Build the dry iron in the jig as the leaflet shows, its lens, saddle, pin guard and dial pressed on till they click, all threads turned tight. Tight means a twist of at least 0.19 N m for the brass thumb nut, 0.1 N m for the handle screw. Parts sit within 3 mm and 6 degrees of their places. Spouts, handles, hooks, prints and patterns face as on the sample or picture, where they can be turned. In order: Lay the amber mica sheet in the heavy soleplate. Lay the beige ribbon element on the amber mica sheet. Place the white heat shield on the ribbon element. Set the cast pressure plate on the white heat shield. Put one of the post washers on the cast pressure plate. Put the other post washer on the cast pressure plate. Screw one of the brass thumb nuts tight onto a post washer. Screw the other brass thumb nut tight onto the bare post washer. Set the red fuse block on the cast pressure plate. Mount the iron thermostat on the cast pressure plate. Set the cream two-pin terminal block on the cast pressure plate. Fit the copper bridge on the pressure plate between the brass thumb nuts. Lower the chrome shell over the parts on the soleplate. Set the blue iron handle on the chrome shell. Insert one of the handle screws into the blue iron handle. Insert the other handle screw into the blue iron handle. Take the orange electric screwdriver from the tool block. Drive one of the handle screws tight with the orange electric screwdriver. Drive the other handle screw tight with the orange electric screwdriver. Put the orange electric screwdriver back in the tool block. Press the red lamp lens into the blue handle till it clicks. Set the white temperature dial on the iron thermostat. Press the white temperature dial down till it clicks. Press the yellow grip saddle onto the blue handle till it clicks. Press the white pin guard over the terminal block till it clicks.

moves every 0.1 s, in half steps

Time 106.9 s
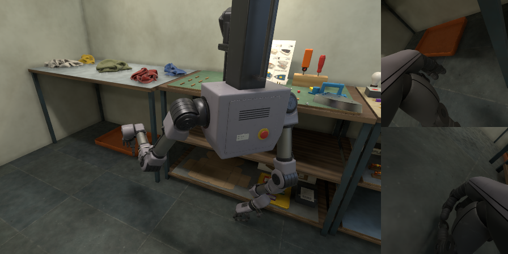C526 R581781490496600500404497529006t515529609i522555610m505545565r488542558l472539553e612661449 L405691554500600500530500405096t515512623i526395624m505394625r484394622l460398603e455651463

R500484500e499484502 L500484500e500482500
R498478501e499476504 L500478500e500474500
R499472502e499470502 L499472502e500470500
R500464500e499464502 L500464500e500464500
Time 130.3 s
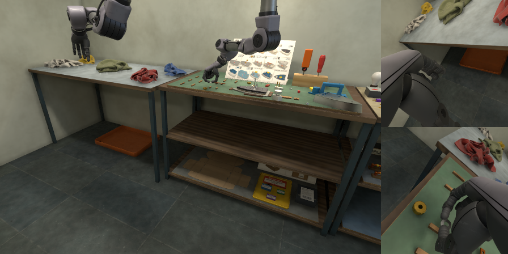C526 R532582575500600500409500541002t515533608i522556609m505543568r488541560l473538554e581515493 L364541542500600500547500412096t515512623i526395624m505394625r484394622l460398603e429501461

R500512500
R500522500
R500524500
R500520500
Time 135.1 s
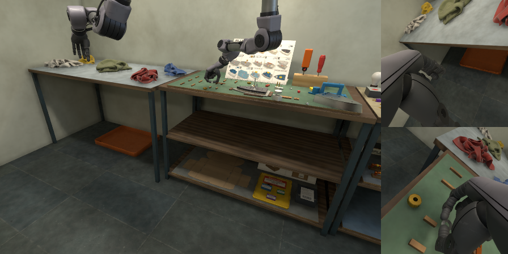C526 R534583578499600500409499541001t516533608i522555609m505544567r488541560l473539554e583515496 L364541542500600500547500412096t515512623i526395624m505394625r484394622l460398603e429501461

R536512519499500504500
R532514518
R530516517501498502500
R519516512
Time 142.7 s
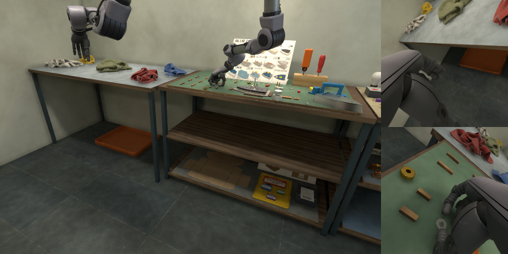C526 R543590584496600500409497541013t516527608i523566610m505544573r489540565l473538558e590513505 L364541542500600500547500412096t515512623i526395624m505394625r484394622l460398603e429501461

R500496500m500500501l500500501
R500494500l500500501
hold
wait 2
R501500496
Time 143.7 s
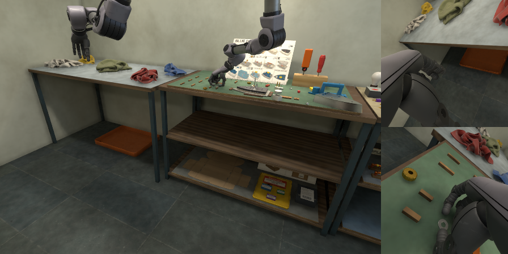C526 R543589583496600500409497541013t516527608i523566610m505544574r489540566l473538559e590513504 L364541542500600500547500412096t515512623i526395624m505394625r484394622l460398603e429501461

R500504500
hold
hold
Rt500503500i500496500
Rt500505500i500495500
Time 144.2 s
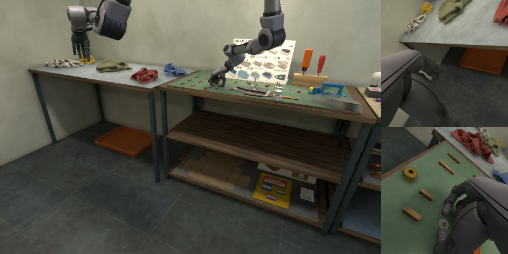C526 R543590583496600500409497541011t516528608i522564610m505544574r489540566l473538559e590513504 L364541542500600500547500412096t515512623i526395624m505394625r484394622l460398603e429501461

Ri500495500
Ri500495500
Rt500502500i500495500
Rt500502500i500495500
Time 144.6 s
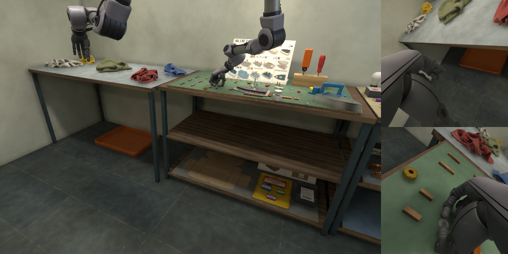C526 R543590583496600500409497541004t516531608i522558610m505544574r489540566l473538560e590513504 L364541542500600500547500412096t515512623i526395624m505394625r484394622l460398603e429501461

Rt500498500i500499500
Rt500501499i500497498m500500499l500500499
Rt501503498i500496497m500500497r500500497l500500497
hold
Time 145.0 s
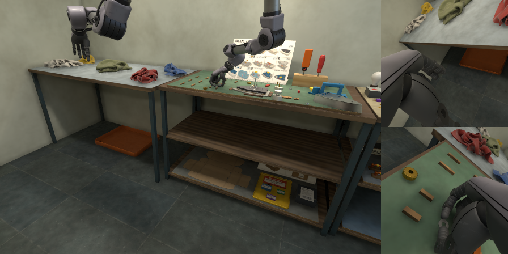C526 R543590583496600500409497541005t516531608i522557610m505544572r489540564l473538558e590513504 L364541542500600500547500412096t515512623i526395624m505394625r484394622l460398603e429501461

R500498500t501505499i500495498m500500497r500500497
R500492500m500500497r500500497l500500498
R500486500m500500497l500500498
R500484500m500500497r500500497l500500498
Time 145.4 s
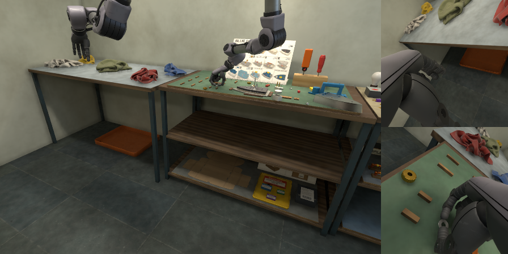C526 R543588583496600500409497541005t516531609i522557610m505544569r489540561l473538555e590513504 L364541542500600500547500412096t515512623i526395624m505394625r484394622l460398603e429501461

R500484500m500500497r500501497l500501498
R502482499
R502482501m500501497l500501498
R500486500r500501499
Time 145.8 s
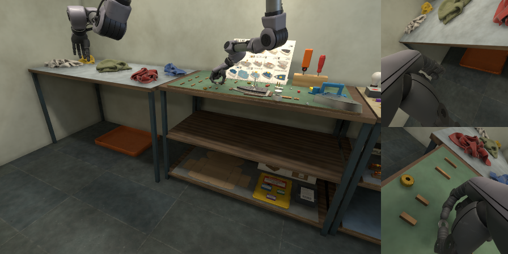C526 R543584583496600500409497541005t516531609i522557610m505544565r488541558l473539553e592513503 L364541542500600500547500412096t515512623i526395624m505394625r484394622l460398603e429501461

hold
R500496500
hold
hold
hold
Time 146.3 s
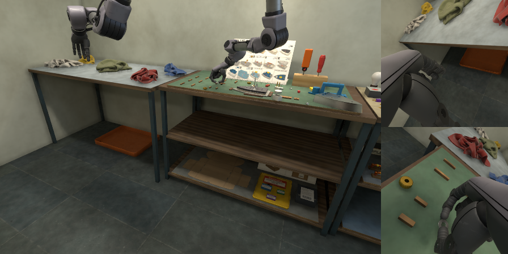C526 R543584583496600500409497541005t516531609i522557610m505545564r488542557l473539552e592513503 L364541542500600500547500412096t515512623i526395624m505394625r484394622l460398603e429501461

R516498494
R535494487500498500500
R561492476500496500500
R579490471500494500500
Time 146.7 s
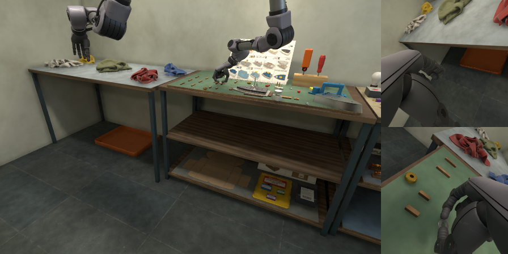C526 R549583581496600500408497540005t516531609i522557610m505545564r488542557l473539552e600511501 L364541542500600500547500412096t515512623i526395624m505394625r484394622l460398603e429501461

R591488466500492500500
R596486464500490500500
R596486464500490500500
R596488464500490500500
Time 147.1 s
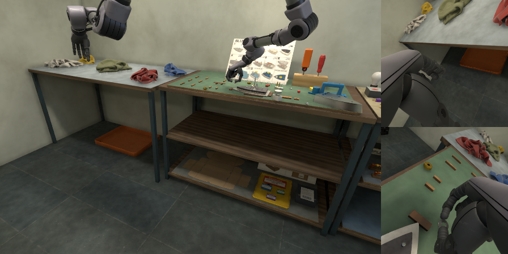C526 R569580573497600500406497533005t516531609i522557610m505545564r488542557l473539552e622500499 L364541542500600500547500412096t515512623i526395624m505394625r484394622l460398603e429501461

R594488465499490502500
R591488466499492502500
R584488470498494499500
R572490473498494499500
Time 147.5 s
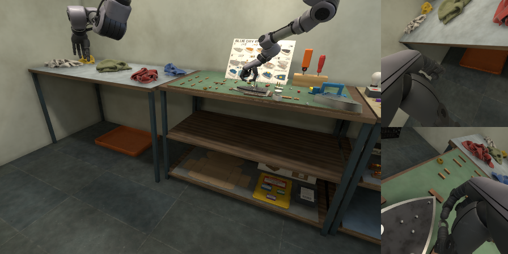C526 R588577566496600500404497528005t516531609i522557610m505545564r488542557l473539552e641482502 L365541542500600500547500412096t515512623i526395624m505394625r484394622l460398603e429501461

R557492477500494500500
R547494482
R531498488
R516498494
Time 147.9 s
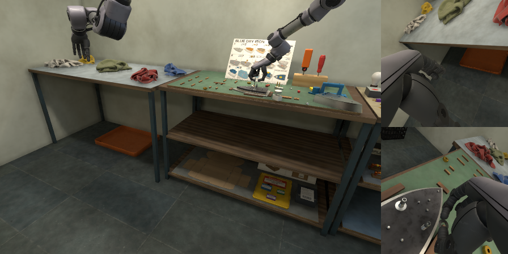C526 R598576562497600500403497525005t516531609i522557610m505545564r488542557l473539552e647471506 L364541542500600500547500412096t515512623i526395624m505394625r484394622l460398603e429501461

R507500496
hold
hold
hold
R496500491
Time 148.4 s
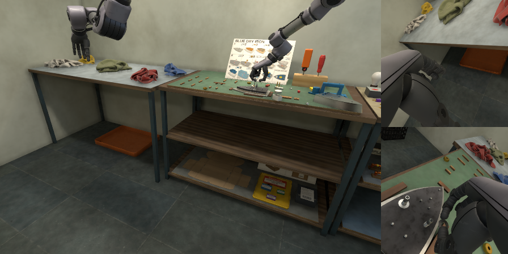C526 R599576561496600499403497525005t516531609i522557610m505545564r488542557l473539552e648470507 L364541542500600500547500412096t515512623i526395624m505394625r484394622l460398603e429501461

R494502479
R493504475
R495506482
R496506491
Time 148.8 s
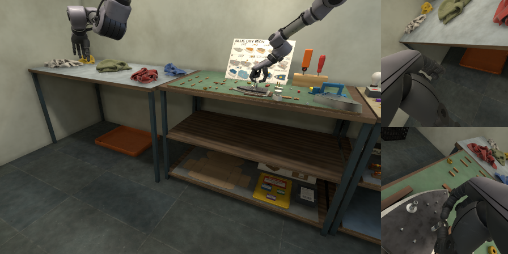C526 R598577557496600499403497525005t516531609i522557610m505545564r488542557l473539552e648470504 L364541542500600500547500412096t515512623i526395624m505394625r484394622l460398603e429501461

R499504496500498500500
R500504500
hold
hold
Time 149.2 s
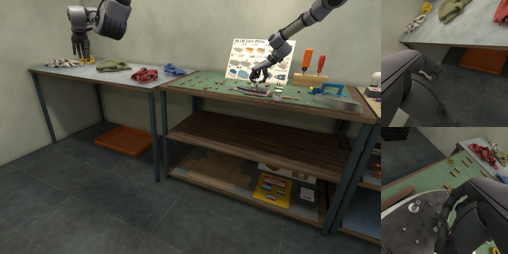C526 R598577557496600499403497524005t516531609i522557610m505545564r488542557l473539552e647471504 L364541542500600500547500412096t515512623i526395624m505394625r484394622l460398603e429501461

R501500498
hold
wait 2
R498502499
hold
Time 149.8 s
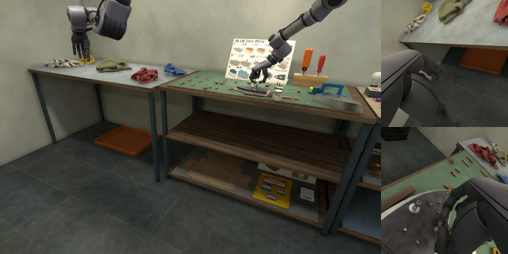C526 R597578557497600499403497524005t516531609i522557610m505545564r488542557l473539552e647471503 L364541542500600500547500412096t515512623i526395624m505394625r484394622l460398603e429501461

R500504500
hold
R500504500
R500504500
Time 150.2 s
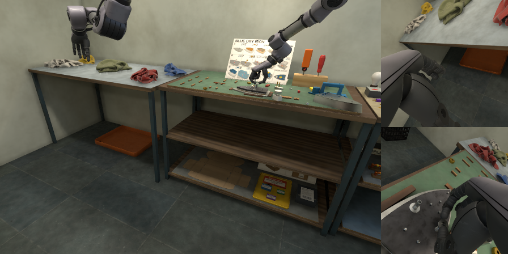C526 R597578557496600499403497525005t516531609i522557610m505545564r488542557l473539552e647472503 L364541542500600500547500412096t515512623i526395624m505394625r484394622l460398603e429501461

R500506500
hold
hold
hold
R500506500
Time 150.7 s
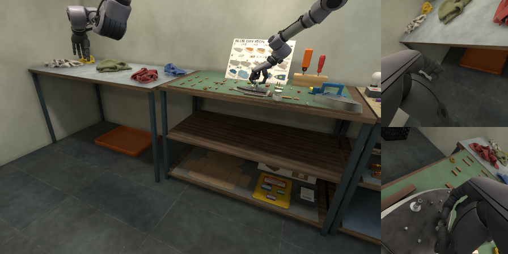C526 R598579557497600499403497525005t516531609i522557610m505545564r488542557l473539552e646473502 L364541542500600500547500412096t515512623i526395624m505394625r484394622l460398603e429501461

R498512499
R498514499
R500514500
R500514500
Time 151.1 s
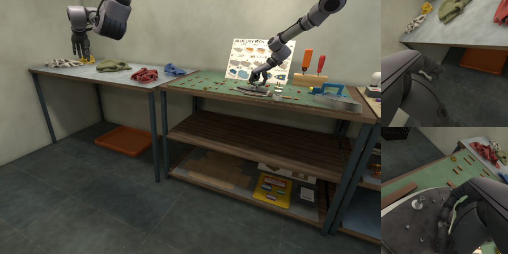C526 R597582557496600499403497525005t515531609i522557610m505545564r488542557l473539552e644476501 L364541542500600500547500412096t515512623i526395624m505394625r484394622l460398603e429501461

R500510500i500497498l500501500
Rt500502499i500499499
Rt500499500i500501500l500499500
Rl500499500
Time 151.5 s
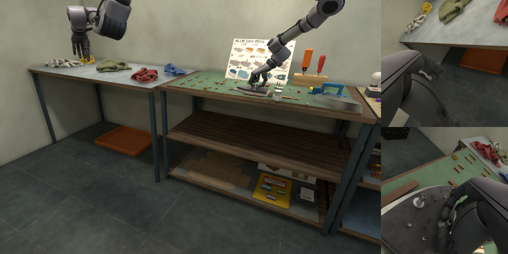C526 R597583557496600499403497524005t515531609i522557610m505545564r488542557l472539552e643478500 L364541542500600500547500412096t515512623i526395624m505394625r484394622l460398603e429501461

Rt500498500i500501500
Rt500497500i500505500m500499503r500499503l500500502
Rt500494500i501508500m500500506r500499505l500499505
Rt500496500m500499507r500499506
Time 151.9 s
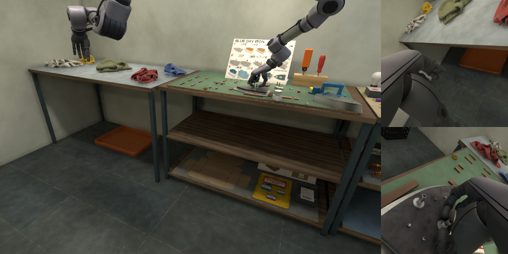C526 R597583557497600499403497524010t515527609i522562610m505544567r488541560l473538554e643478500 L364541542500600500547500412096t515512623i526395624m505394625r484394622l460398603e429501461

Rt500499500m500500506r500499505l500499504
Rm500500504r500499504l500500503
hold
R500488500
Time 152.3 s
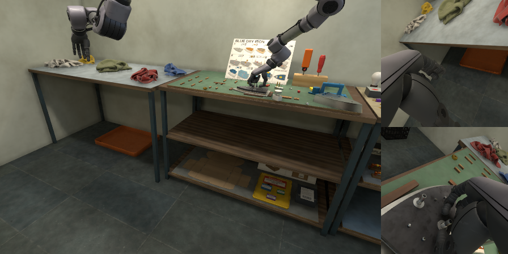C526 R597583557497600499403497524014t515526609i523566610m505544573r489540566l473537559e643478500 L364541542500600500547500412096t515512623i526395624m505394625r484394622l460398603e429501461

R500476500m500500501
R502466501
R502462501
R500470500
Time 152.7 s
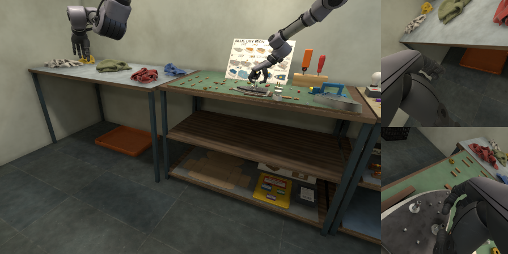C526 R597578557497600499403497524014t515526609i523566610m505544574r489540566l473538559e648470504 L364541542500600500547500412096t515512623i526395624m505394625r484394622l460398603e429501461

R498484499
R498492499
hold
hold
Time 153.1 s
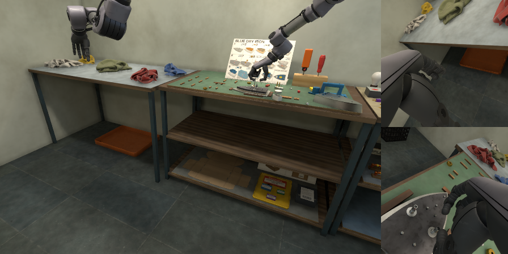C526 R597574557497600499403497524014t515526609i523566610m505544574r489540566l473538559e650466506 L364541542500600500547500412096t515512623i526395624m505394625r484394622l460398603e429501461

hold
hold
Rt500500501i500502502m500500501
Rt500494508i501510510m500500512
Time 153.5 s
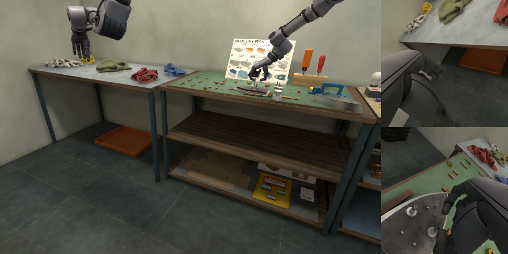C526 R597574557497600499403497524014t515526609i523567612m505544575r489540566l473538559e650466506 L364541542500600500547500412096t515512623i526395624m505394625r484394622l460398603e429501461

Rt499480515i502524515m500510532
Rt500469514i503531512m500539547
Rt500469506i502527504m500560537
Ri501513500m500547518
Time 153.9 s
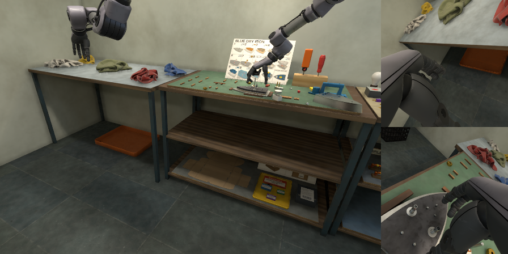C526 R597574557497600499403497524076t515497625i525599626m505577623r489540566l473538559e650466506 L364541542500600500547500412096t515512623i526395624m505394625r484394622l460398603e429501461

Rt500491498i501506498m500529502
hold
hold
hold
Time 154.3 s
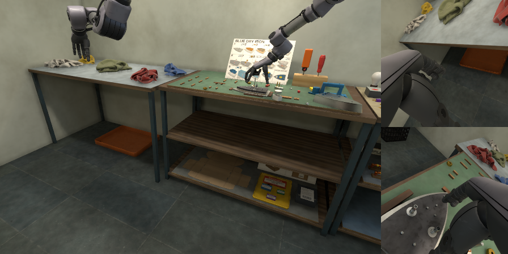C526 R597574557496600499403497524096t515488623i525601626m505606625r489540566l473538559e650466506 L364541542500600500547500412096t515512623i526395624m505394625r484394622l460398603e429501461

R500480500t500503501i500499500m500495500
R493462502t500506501i500496499m500492500
R462460510500496500500t500509501i499493499m500489500
R423472515500492500500t500511501i499494499m500489501
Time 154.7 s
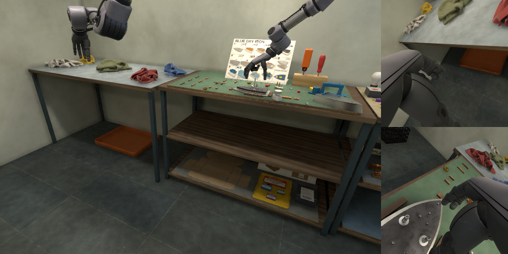C526 R592568558497600499403497523085t515496624i525594626m505596625r489540566l473538559e652460510 L365541543500600500547500412096t515512623i526395624m505394625r484394622l460398603e429501461

R397488518500490500500t500511500i499493499m500489500
R391496522501488498500t500511500i499492500m500489500
R388500526501486498500t500511500i499490500m500489500
R389500524501486498500t500511500i499489500m500489500
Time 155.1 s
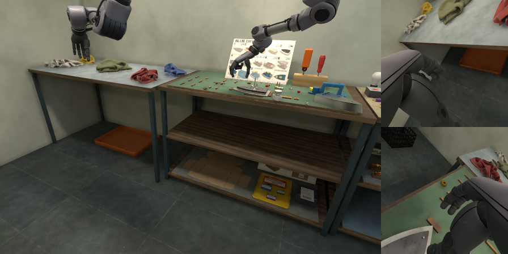C526 R570567563498600499401498514059t515509625i524584625m505582625r489540566l473538559e638485500 L364541542500600500547500412096t515512623i526395624m505394625r484394622l460398603e429501461

R389500524501484498500t500511500i499489500m500489500
R389502522502484499500t500510500i499489500m500495500
R391508522502486499500t500508500i500495500m500495500
R392516520501486498500t500503500i500496500m500496500
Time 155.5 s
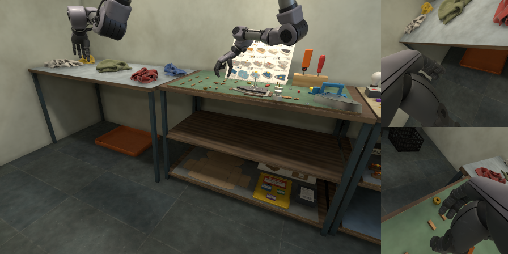C526 R547568568499600500400499503038t515520625i523573625m505574625r489540566l473538559e609507497 L364541542500600500547500412096t515512623i526395624m505394625r484394622l460398603e429501461

R405524518501488498500t500503500
R416528517501490498500t500503499i500496499m500498499
R436528512501492498500t500501500i500499500m500499500
R449524510500494500500m500501500
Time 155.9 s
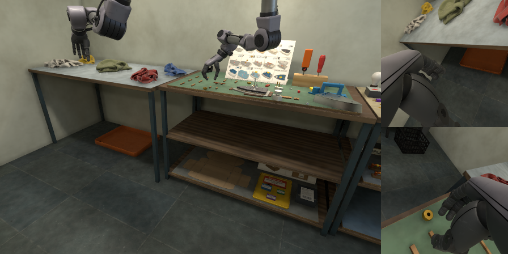C526 R531573571500600500400500496033t515522624i523570625m505571625r489540566l473538559e584515501 L364541542500600500547500412096t515512623i526395624m505394625r484394622l460398603e429501461

R469516506m500501500
R482510503
R493504502
R496502501
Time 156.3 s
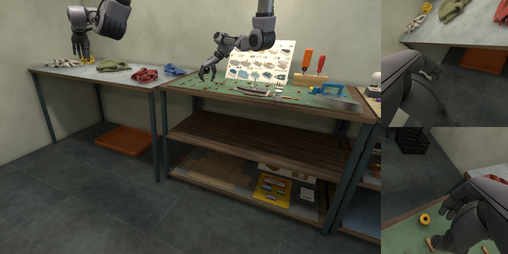C526 R527575572500600500400500495035t515522625i523571625m505572625r489540566l473538559e579515502 L364541542500600500547500412096t515512623i526395624m505394625r484394622l460398603e429501461

hold
R500500500
hold
hold
R495510488
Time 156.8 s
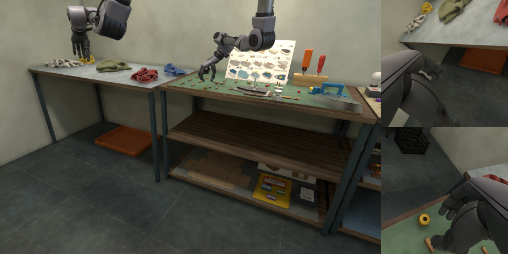C526 R527575572500600500400500495035t515522625i523571625m505572625r489540566l473538559e578515502 L364541542500600500547500412096t515512623i526395624m505394625r484394622l460398603e429501461

R488520476501498498500
R486528469
R488530476
R496530486
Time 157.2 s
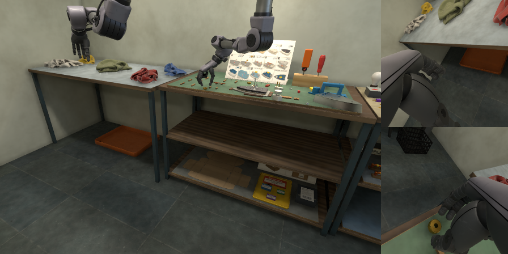C526 R524581567501600500400501495035t515522625i523571625m505572625r489540566l473538559e575515498 L364541542500600500547500412096t515512623i526395624m505394625r484394622l460398603e429501461

R498526493
R499520498
R500514500
R500508500
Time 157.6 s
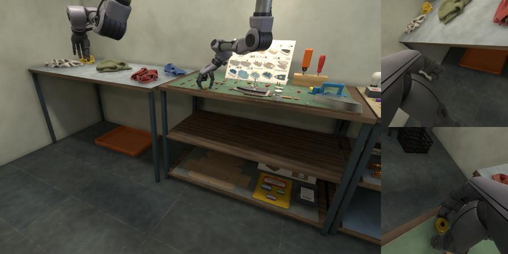C526 R524585566501600500400501495035t515522625i523571625m505572625r489540566l473538559e574515498 L364541542500600500547500412096t515512623i526395624m505394625r484394622l460398603e429501461

hold
hold
Rt500503500i500498500m500499500
Rt500506500i500495500m500496500
Rt500509500i499492500m500492500
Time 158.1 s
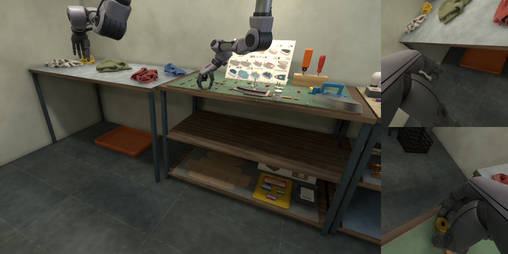C526 R524585566501600500400501495028t515526625i522568625m505569625r489540566l473538559e574515498 L364541542500600500547500412096t515512623i526395624m505394625r484394622l460398603e429501461

Rt500511500i499490500m500490500
Rt500505500i499495500m500490500
Rt500501499i500499499m500501500
Rt501507498i500497499m500500499
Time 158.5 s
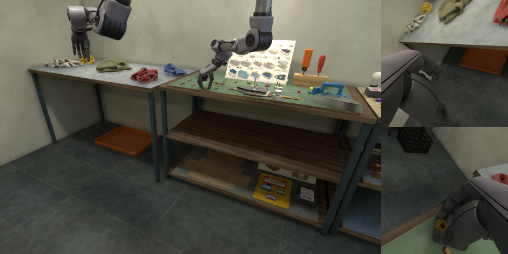C526 R524585566500600500400500495019t515529625i522563626m505563626r489540566l473538559e574515498 L364541542500600500547500412096t515512623i526395624m505394625r484394622l460398603e429501461

Rt501513496i500495498m500498498r500500497l500500498
Rt502516495i499493498m500494497
R500490500t502514496i499492498r500500497l500500497
R500480500m500493497r500500497
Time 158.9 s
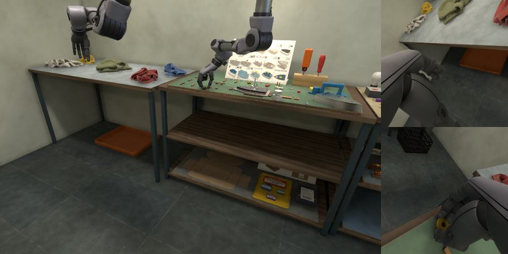C526 R524584566500600500400500495017t515532624i522563625m505564625r489540563l473538557e574515498 L364541542500600500547500412096t515512623i526395624m505394625r484394622l460398603e429501461

R500470500l500500498
R500468500t501513496m500493498r500500497l500500498
R500472500r500501497l500500498
R500482500
